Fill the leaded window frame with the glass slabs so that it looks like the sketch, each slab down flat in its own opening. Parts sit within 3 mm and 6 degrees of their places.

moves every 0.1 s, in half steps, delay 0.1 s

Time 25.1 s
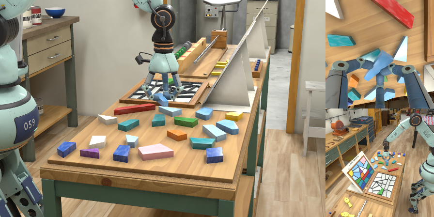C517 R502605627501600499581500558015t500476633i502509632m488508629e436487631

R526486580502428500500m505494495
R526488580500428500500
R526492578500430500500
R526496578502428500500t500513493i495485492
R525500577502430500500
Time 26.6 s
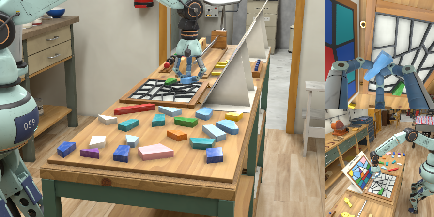C517 R524608695500600500412500548015t500476633i502509632m488508629e451513664

R524524571502454498500
R515522546502472500500
R509516525502488500500
R504508509500496498500i497485493
R503502504
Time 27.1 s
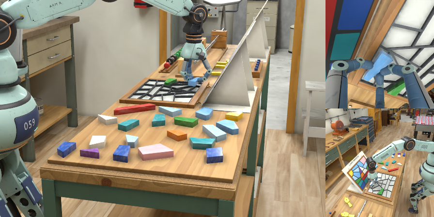C517 R528613707501600500403501525015t500476633i502509632m488507629e453525671

R500502502
hold
R500500500502500500500
hold
hold
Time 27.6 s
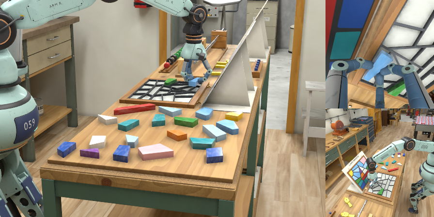C517 R528613707501600500403501525015t500476633i502508632m488507629e453525671

R500502498500498500500
R500506498504496501500i498485494m504493495
R500510500506492501500
R498510500506492501500
R498510500504494501500
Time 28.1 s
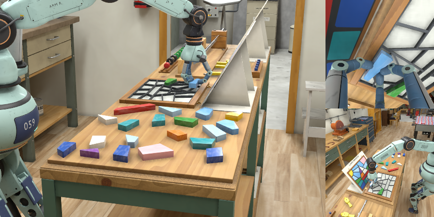C517 R528615707500600504402500520015t500476633i502508632m488507629e454525670

R500510500
R500512500
R500510500
R500508500
R500508500
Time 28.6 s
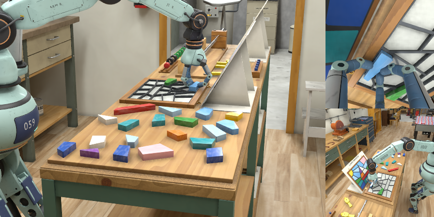C517 R528618707500600505402499519015t500476633i502508632m488507629e454526670

R498508500i499484495
hold
R500500500
hold
hold
Rt500507496i498494497m502497498
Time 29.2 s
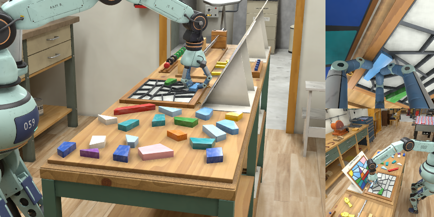C517 R528619707500600505402499519015t500475633i502508633m488507629e454527670

R500498500t500499500i499500500m500499500
Rt500498500i502501500m498501500
R500496500t500496500i504502500m496502500
R500490500t500491499i516506499m490506501
R500482500t500491501i524510499m490506503
R500478500t500498500i520506500
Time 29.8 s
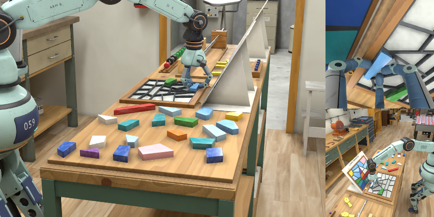C517 R528617707500600505402499519029t500468633i510512632m482510630e454525669

R500478500t500505500i511501500m496503502
R500486500t500506499i503498500
R500492500
Ri499499500m499501500
hold
